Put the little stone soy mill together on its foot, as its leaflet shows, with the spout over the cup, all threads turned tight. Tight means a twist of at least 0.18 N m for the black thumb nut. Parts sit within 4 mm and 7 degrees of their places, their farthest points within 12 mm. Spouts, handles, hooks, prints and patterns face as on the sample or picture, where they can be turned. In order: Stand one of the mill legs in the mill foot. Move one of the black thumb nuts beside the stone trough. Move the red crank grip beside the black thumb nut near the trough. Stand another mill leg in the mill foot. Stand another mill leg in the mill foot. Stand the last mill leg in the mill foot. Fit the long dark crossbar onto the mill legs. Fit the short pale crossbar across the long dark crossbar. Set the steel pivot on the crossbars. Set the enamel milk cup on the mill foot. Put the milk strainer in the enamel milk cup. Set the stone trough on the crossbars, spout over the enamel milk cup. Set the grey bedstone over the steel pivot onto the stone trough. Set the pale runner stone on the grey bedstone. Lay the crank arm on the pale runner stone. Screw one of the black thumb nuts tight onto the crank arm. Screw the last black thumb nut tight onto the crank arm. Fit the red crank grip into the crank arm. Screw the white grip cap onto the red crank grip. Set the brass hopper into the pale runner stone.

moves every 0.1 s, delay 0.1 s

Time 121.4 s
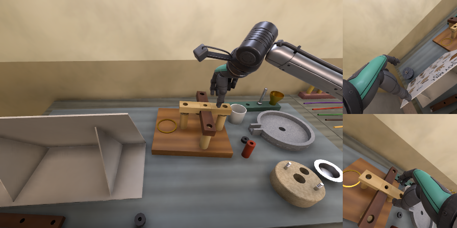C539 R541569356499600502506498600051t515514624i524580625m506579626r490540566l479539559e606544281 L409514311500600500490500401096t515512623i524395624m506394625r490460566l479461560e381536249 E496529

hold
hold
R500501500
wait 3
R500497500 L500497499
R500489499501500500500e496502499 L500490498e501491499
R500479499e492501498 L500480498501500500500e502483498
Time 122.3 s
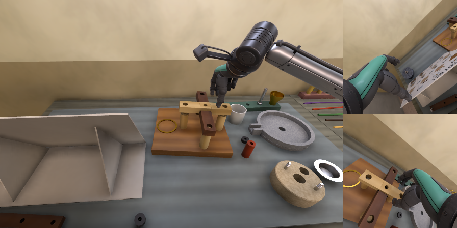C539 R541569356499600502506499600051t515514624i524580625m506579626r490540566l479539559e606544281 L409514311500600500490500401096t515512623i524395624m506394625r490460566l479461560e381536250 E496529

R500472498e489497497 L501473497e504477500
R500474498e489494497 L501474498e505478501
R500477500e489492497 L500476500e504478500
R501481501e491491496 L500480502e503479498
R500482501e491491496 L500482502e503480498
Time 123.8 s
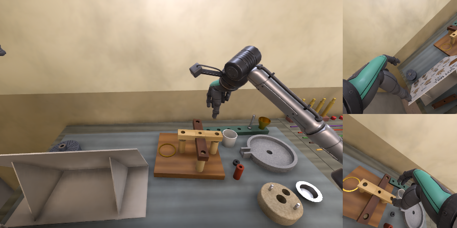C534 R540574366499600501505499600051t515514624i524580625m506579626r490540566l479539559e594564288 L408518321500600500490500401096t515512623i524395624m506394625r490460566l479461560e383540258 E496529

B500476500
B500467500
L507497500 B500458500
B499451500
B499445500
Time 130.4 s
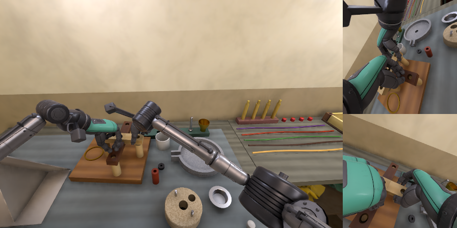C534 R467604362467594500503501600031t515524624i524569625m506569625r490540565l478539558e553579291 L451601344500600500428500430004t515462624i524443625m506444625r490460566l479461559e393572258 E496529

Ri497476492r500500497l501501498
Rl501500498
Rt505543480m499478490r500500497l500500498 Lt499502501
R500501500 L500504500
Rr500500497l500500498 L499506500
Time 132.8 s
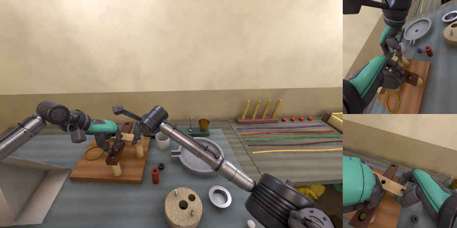C534 R468606362458591500503501600030t516525624i524569625m507569625r490543556l478541551e556582290 L451602345500600500428500430005t515464624i524443625m506444625r490460566l479461559e393572258 E496529

R498494501500500493500
R498495501500500494500
R499496501499500496500t503542480 Lt502501500
Lt503500500
R500498501500500499500 Li501498501
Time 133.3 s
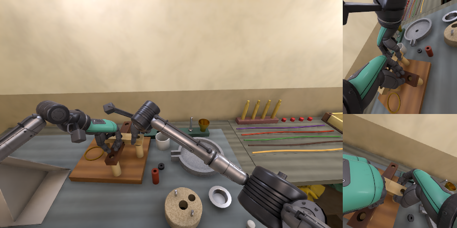C534 R468604362469595500503501600030t516525624i523569626m507569625r490543556l478541551e552578292 L451602345500600501428500430007t514466625i523445625m506444625r490460566l479461559e393572258 E496529

Lt503499500
Li501497501
L500512498499500500500t503498499
Lt503497499
Li501496501
Lt504496499
Li501496502
Lt503496499
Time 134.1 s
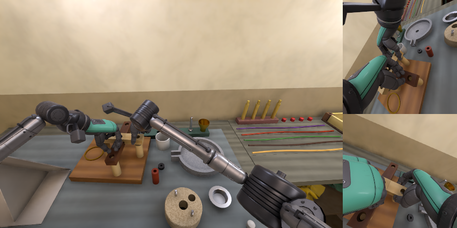C534 R468604362470595500504501600030t515525624i523569625m507569625r490543556l478541551e552578292 L451602345501600501428501430006t515465624i524444625m506444625r490460566l479461559e392572258 E496529

R500498501 Lt501494498i500499500m500502499
R500497501 L500512497t499489497i499502499m500505498r500500497l500500498
Lt499487495i499504498m500506497
Lt500486495i499505499m500506497r500500497l501500497
R500499501 Lt499507502i501497502m500496502r500500502l500500502
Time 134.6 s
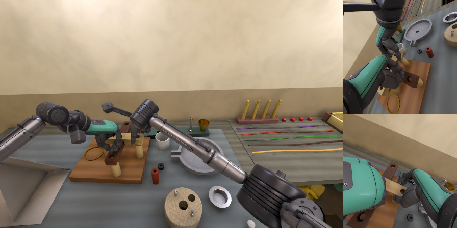C534 R468604362470595500503501600030t515524624i523569625m507569625r490543556l478541551e551578292 L451602345502600501428502430000t516456622i523446623m506448623r490460564l479461558e392573258 E496529

Lt499508503i501496502r500500502l500500502
L498510498i501495502
L499508499499500501500t499507502i501495502m500497501r500500501l500500501
L500505500500500500500t499508502i502494502
L501501500500500499500t499509502m501497501
L501497500t499509502i502494502m501497501
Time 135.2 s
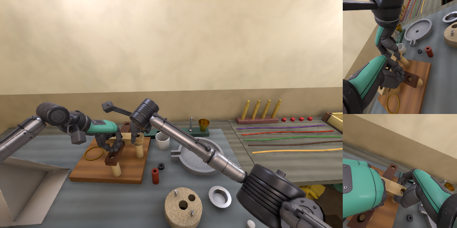C534 R468603362470595500503501600030t515524624i523569625m507569625r490543556l478541551e551578292 L451602345501600501428502430000t515458623i523446624m506444625r490460566l479461559e392573258 E496529

L500494500t500508503i501495502m500499501
L500490500t500503501i500500501m500501500
L500487500t500498500i499503499
L500485500t500495499
L497480500
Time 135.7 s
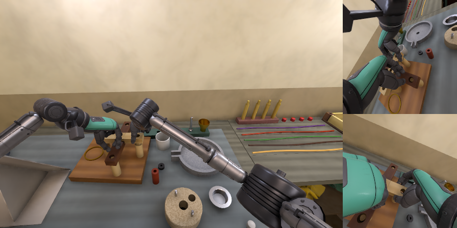C534 R468603362470595500503501600030t515524624i523569625m507569625r490543556l478541551e551578292 L451598345502600501428502430011t515467625i525441627m507443626r490460566l479461560e392572258 E496529

L493474499
L482473499t500505500i500495500m500495500
L467481498t500511500i500490500m500489500
L455490498t500516500i500485500m500484500
L449496498499500501500t500518500i500483500m500482500e484487483
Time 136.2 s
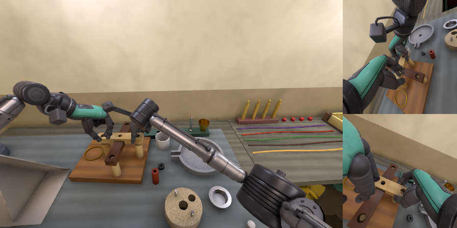C534 R468603362470595500503501600030t515524624i523569625m507569625r490543556l478541551e551578292 L444587344502600501428502430014t515468625i524439625m507439625r490460566l479461560e389567258 E496529

L448499498t500518500i500482500m500482500
L448500498t500518500i500482500m500482500
L452499498t500517500i500483500m500484500
L459499498499500501500
L469499498
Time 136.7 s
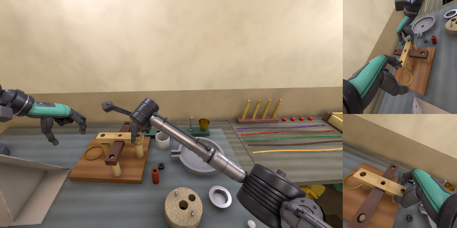C534 R468603362470595500503501600030t515524624i523569625m507569625r490543556l478541551e552578292 L417585343502600501428502430069t515495625i524411626m507411626r490460566l479461560e383561250 E496529

L480500499
L489500500
hold
hold
hold
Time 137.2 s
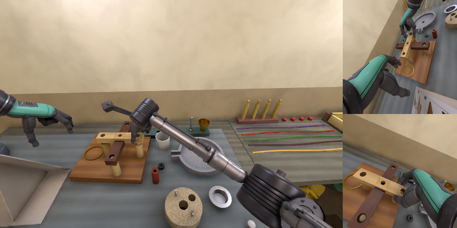C534 R468603362470595500503501600030t515524624i523569625m507569625r490543556l478541551e552578292 L407585343501600500428501430080t515501625i524406626m507406625r490460566l479461560e382560248 E496529

hold
hold
R499500499500501501500
R499500499500502502500
hold
hold
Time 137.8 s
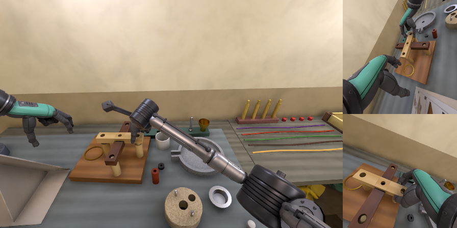C534 R467603362468595501505501600030t514525624i523569625m507569625r490543556l478541551e551578292 L407585343501600500428500430080t515501625i524406626m507406625r490460566l479461560e382560248 E496529

Rt506542481i498477492m498477490
hold
hold
R499500499500501502500
R498500499500502502500
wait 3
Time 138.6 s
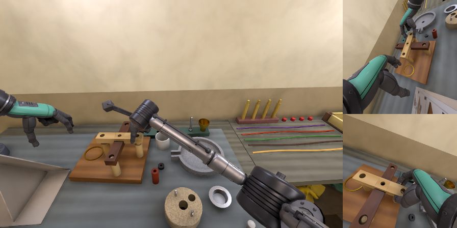C534 R467603362467594501507501600030t514524624i525568625m506569625r490543556l478541551e551579291 L407585343501600500428500430080t515501625i524406626m507406625r490460566l479461560e382560248 E496529

hold
hold
R499499500500501501500
R499498500500501502500
R499498500500501502500
R499499499500501502500t508543481i497478492
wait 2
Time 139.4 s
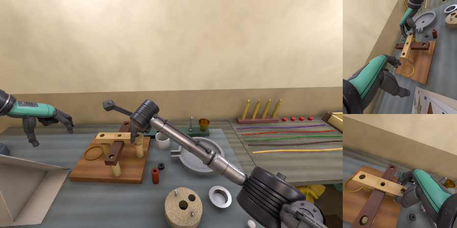C534 R467603362465594501508502600030t513524624i525568625m506569625r490543556l478541551e551579291 L407585343501600500428500430080t515501625i524406626m507406625r490460566l479461560e382560248 E496529

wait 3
Rt509543480i495479492m499478491 L504495501500501500500t500497500i500505500m500505500
L509489503500503500500t500491500i500510500m500511500
L518481507500504500500t500491500i500511500m500512500
R499499500 L526475510500506500500t500491500i500511500m500512500
L534472514500508500500t500492500i500511500m500512500
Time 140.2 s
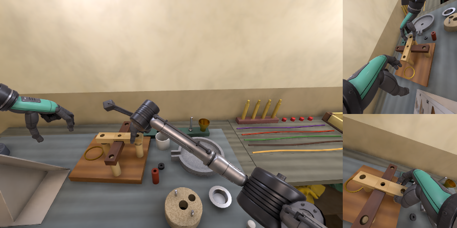C534 R467603362465594502508501600030t513524624i525568625m506569625r490543556l478541551e552579291 L411581344501600500426500433064t515494625i524415626m507415626r490460566l479461560e384560252 E496529

L540475516500509500500t500492500i500512500m500512500
L545484517500510500500t500492500i500512500m500513500
L547495518500510500500t500491500i500513500m500513500
Rt510543480i497477492 L543511517500510500500t500489500i500514500m500513500
L538525515501509500500t500488499i500507499m500506499
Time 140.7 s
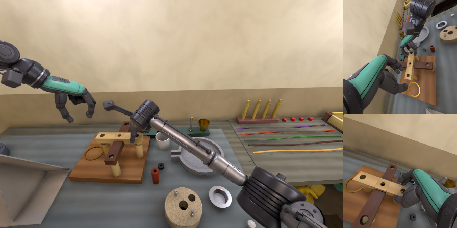C534 R467603362465594501508502600030t513524624i525568625m506569625r490543556l478541551e551579291 L430571352500600500417500445038t515484625i524430626m507432626r490460566l479461560e394559269 E496529

L531537512501507500500t500487499i499507499m500505499
L526541510500506500500t500494499i499502499
L520538508500505500500t501493498i499506499m499506498r500500499l500500499e511510504
L517530506501504500500t500499500i500501500m500501500r499500500l501500500
L511521504t500497501l501500500
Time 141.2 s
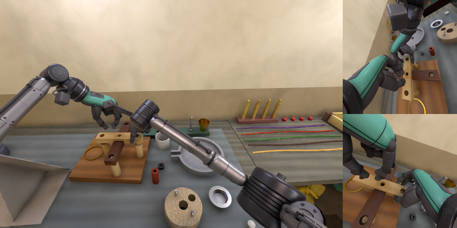C534 R467603362465594501508502600030t514524624i526568625m506569625r490543556l478541551e551579291 L448589359500600499409499458010t515468624i523443625m506444625r490460566l479461560e404564275 E496529

L507513502500501500500r500500501
L503506501t500497500
Rt511543480 Lt501487495i499506498m499506497r500499499l500500499
Lt500498500i500500501m500499501r500499500l499500500
Li500499501l500500501
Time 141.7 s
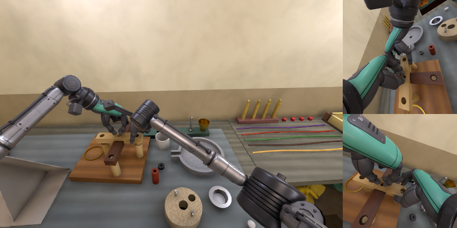C534 R467603362465594501508502600030t514524624i526568625m506569625r490543556l478541551e551579291 L452595360500600500408500460006t515464624i523443625m507444625r490460566l479461560e406566276 E496529

Lr500500501l500500501
Lm500499500
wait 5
Ri494477491
hold
L499499500
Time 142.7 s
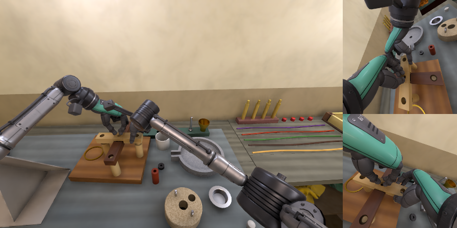C534 R467603362465594501508502600030t515524624i526568625m506569625r490543556l478541551e551579291 L452595361500600500409500460005t515463625i523443626m506443625r490459566l478461560e406567276 E496529

hold
L499499500
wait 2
R500499501500500501500 L500503500
R500499501500499501500 L501505500
R501500501501499502500 L501506500
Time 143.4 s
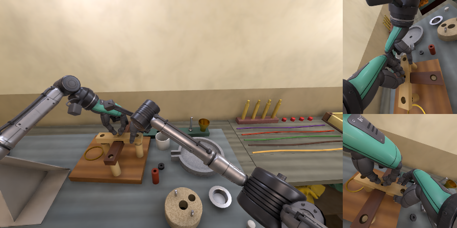C534 R467603362464593501507502600030t515524624i523568625m505569625r490543556l478541551e552579291 L452596361500600500409500460005t515463625i523443626m506443625r490459566l478461560e406567276 E496529

R501501501501500502500 L501506500
R502502501500501503500 L501506500
R502503501500501505500e508503498 L501505500
R502503501500501506500 L500505500
R502505501500501506500 L500505500i501499500
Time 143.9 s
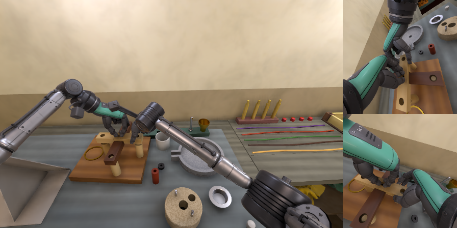C534 R467603362460591501506501600030t515524624i523568625m505568625r490543556l478541551e554581290 L453598361500600500409500460005t515463625i523444625m506443625r490459566l478461560e407568276 E496529

R502506501500501506500
R501506501500501506500 L500505500
R500505501
R500505501499500502500t508544479m500480492 Lt500502500
L499505501
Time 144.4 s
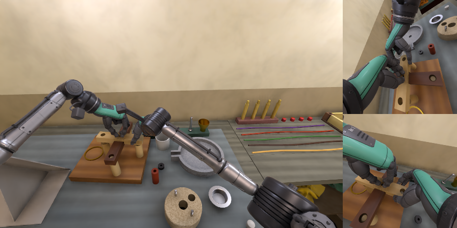C534 R467605362451587502506501600030t516524624i523568625m505568625r490543556l478541551e557584288 L453598361500600500409500460004t515462624i524443625m506443625r490459566l478461560e406568277 E496529

hold
hold
Lt500503501
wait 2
R499502501499500498500 L499502500t500504501
R499500501499500496500 L499500500500501500500t500507501i500497500m500496500
R498499501500500494500 L499498499t501515501i500491500m500491500
R498499501500500493500 L499496498501501500500t501522500i500486500m500486500
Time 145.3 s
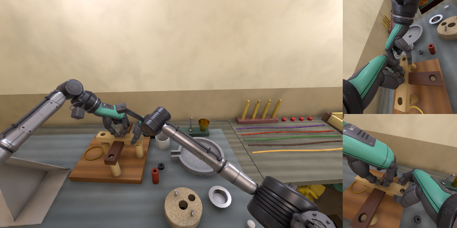C534 R468605362452588501505501600030t516524624i523568625m506568625r490543556l478541551e557583289 L453598361500600500408500460004t515462624i524443625m506443625r490459566l478461560e406568276 E496529

R498499500500500495500t507544480 L499494496502503500500t501526499i500483500m500483500
R499499500500500497500 L500494495502506500500t500513499i500486500m500486500
L500496491503510500500t499503500m500492500
L499498488504513501500
L498500485505515501500
